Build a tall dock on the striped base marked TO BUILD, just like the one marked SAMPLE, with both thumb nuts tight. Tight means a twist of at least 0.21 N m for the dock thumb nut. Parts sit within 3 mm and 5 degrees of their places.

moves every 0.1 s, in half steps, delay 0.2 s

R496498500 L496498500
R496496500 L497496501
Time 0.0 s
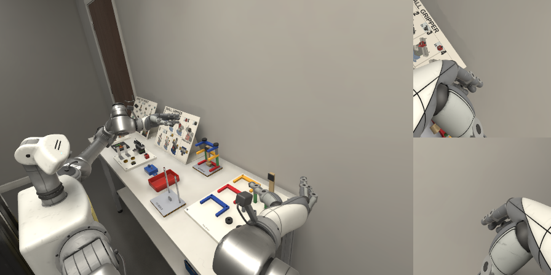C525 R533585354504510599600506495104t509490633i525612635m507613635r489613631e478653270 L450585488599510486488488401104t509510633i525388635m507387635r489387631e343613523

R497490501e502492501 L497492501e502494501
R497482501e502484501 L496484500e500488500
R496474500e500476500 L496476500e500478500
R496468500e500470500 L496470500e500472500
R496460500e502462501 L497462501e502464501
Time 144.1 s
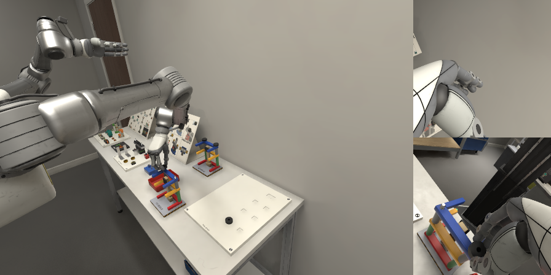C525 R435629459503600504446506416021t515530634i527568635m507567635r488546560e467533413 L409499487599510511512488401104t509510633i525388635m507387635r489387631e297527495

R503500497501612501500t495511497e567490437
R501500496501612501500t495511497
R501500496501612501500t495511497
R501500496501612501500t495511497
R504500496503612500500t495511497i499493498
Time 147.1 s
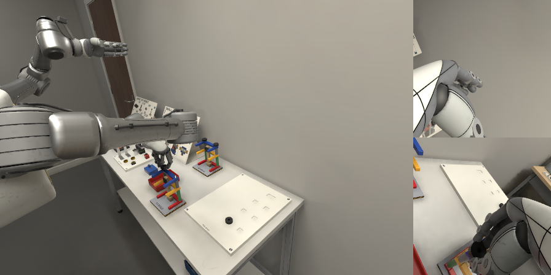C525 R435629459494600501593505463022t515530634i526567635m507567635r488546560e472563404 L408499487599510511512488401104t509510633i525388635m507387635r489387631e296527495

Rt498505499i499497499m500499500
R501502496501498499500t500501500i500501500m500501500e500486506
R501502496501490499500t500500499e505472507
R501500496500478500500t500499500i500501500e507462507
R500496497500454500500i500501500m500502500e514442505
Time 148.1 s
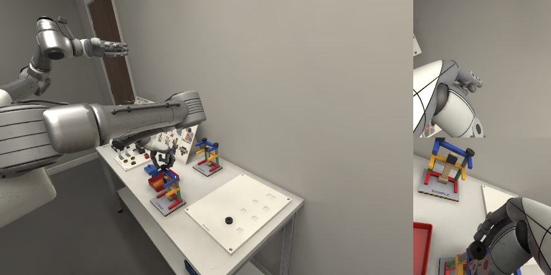C525 R435630459496600497596504526031t514525634i526573635m507572635r488546561e478549403 L409499487599510511512488401104t509510633i525388635m507387635r489387631e297527495

R501496499503390503500t500501500r500499506e556462438
R501496499503390503500i499500500
R500496497503390503500t500501500r500499503e544460442
R501496499503390503500
R501496499503394503500e517450472
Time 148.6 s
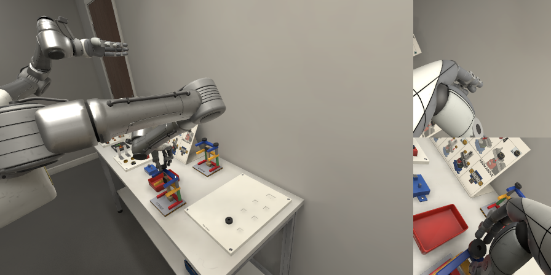C525 R435630459500600495530505595038t514524634i526577635m507577635r489544570e491539390 L409499487599511511512488401104t509510633i525388635m506387635r489387631e296527495

R503496500503400506500
R500496500502408504500
R500496500502416504500
R501496501502422504500
R503496500500426503500e445452561
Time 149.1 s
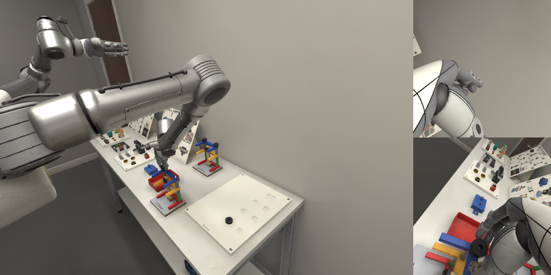C525 R435630459503600498442503582037t514524634i525577635m507577635r489543571e493525386 L409499487599511511512488401104t509510633i525388635m506387635r489387631e296527495

R501496499499424501500
R501498496499416501500e442494564
R499498499499406501500e453524555
R499498499499396501500e466560547
R499500499497392500500e467584546
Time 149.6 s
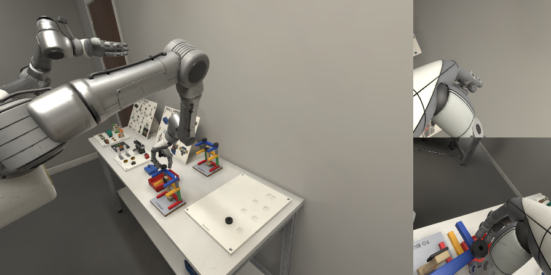C525 R436629459502600501402502522037t514524634i525577635m507577635r489543571e481514399 L409499487599511511512488401104t509510633i525388635m507387635r489387631e296527495

R501502499497390500500e457584548
R501502499497390500500e445572552
R499500501496392499500
R496498502497392497500
R494498500499390499500
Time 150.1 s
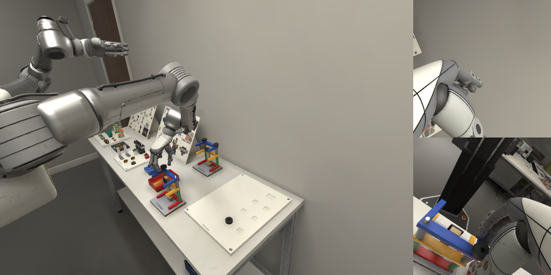C525 R436630459499600501429501430037t514524634i525577635m507577635r489543571e472530410 L409499487599511511512488401104t509510633i525388635m507387635r489387631e296527495

R496498499499414499500
R497498497499456499500
hold
hold
hold
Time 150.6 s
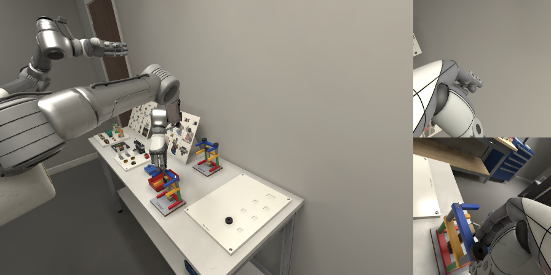C525 R435630459499600500490500401037t514524634i525577635m507577635r489543571e457531420 L408499487599510511512488401104t509510633i525388635m507387635r489387631e296526495

Rt500503500i500498500m500497500
Rt501504500i500496500m500495500e500514500
R497498497t501504500m500495500
Rt501504500i500496500m500495500
Ri500496500m500495500
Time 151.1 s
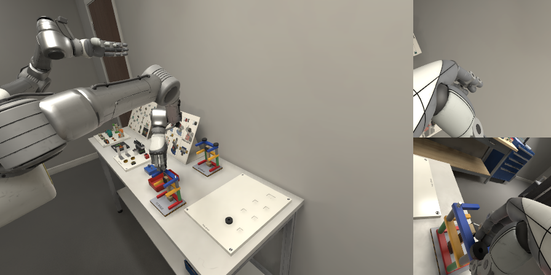C525 R435630459500600500489500401031t515527634i525574635m507574635r489543571e456531420 L409499487599510511512488401104t509510633i525388635m507387635r489387631e296527495

Rt500503500i500496500m500495500
Rt500499500i500496500m500499500
Ri500496500m500500499
R500500497500524500500t500499500i500496500e515524492
R501500499500566500500t500504499i500499499m500497499
R503498497500596500500t501509499i499498499m500495499r500501498
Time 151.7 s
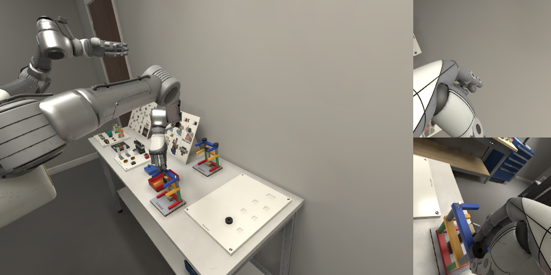C525 R435630459500600500489500401025t515528634i525569635m507570636r489543571e457532420 L409499487599510511512488401104t509510633i525388635m507387635r489387631e297527495

R503498497500608500500t501512497i499496498m500494498r500500497
R501498496501610501500t501511498i499495499m500494498r500500497
R501498496501610501500t500510498m500493498r500500497
R501498496501610501500t500509498r500500497
R501498496501610501500t500510498r500500497e570482428
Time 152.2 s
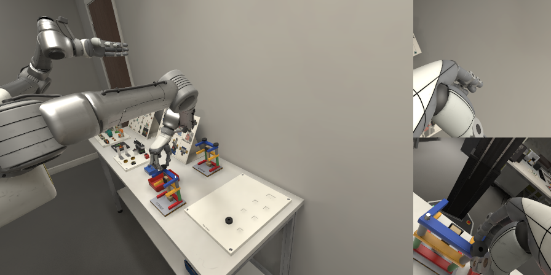C525 R435630459500600499421500439022t515531634i526569635m507569635r489543568e473535409 L409499487599511511512488401104t509510633i525388635m506387635r489387631e296526495

R504498496501610501500t500510497r500501497
R504498496503608500500t500510497r500501497
R504500496503608500500t500509497r500501497
R504500496503610500500t500509498i499494498r500501497
R503498494503610500500t500509498
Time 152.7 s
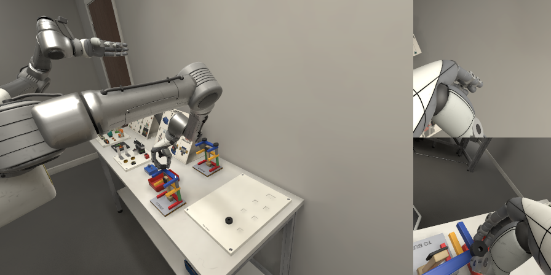C525 R435630459500600499405501533022t515531634i526569636m507569636r489545564e490529392 L409499487599510511512488401104t509510633i525388635m506387635r489387631e296527494

R503498494503608500500t500509498m499493497r500501499e480454519
R501500496501608499500t500509498r500501499
R501498496501610499500t500509498e472504534
R503498494500610497500t500509498e484540526
R502498491498608496500t500511497i499496499
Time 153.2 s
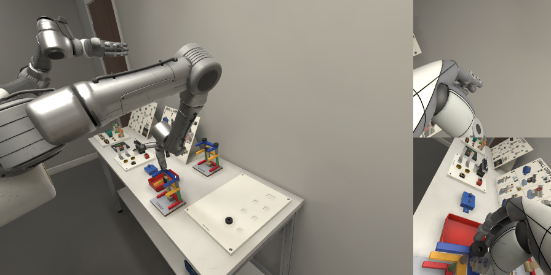C525 R435630459499600500476500597022t515531634i526569635m506569635r489546560e488517392 L409499487599510511512488401104t509510633i525388635m507387635r489387631e296526495

R500500492498608496500t500510497i499495499
R498500493498608496500t500509498e442528564
R497498494498610496500t499509498
R498498496498610496500t499509498e438532557
R498500496498608496500t499510497
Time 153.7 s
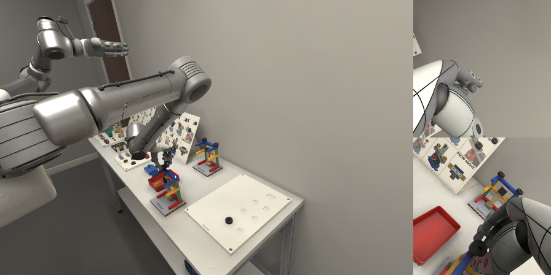C525 R435630459498600500568501573021t515531634i526569635m506568635r489546560e480527402 L409499487599511511512488401104t509510633i525388635m507387635r489387631e296527495

R500500497498606496500t499510497e447536541
R500498497497584497500t499510498m500496499
R500498497497542497500t499511498
R500500497499512499500t499511498
Rt499510497
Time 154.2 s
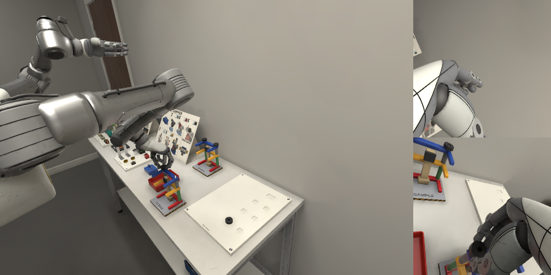C525 R435630459499600500599501489022t515530634i525568635m506567635r489546560e468535413 L409499487599510511512488401104t509510633i525388635m507387635r489387631e296526495

Rt499509498i500496499
R500498497500498500500t499505499i500498499m500498499
R500498497500496500500t500500501i499500500m500500501
R500500497500490500500t500499500i499500500m500501500
R500498497500478500500i500501500
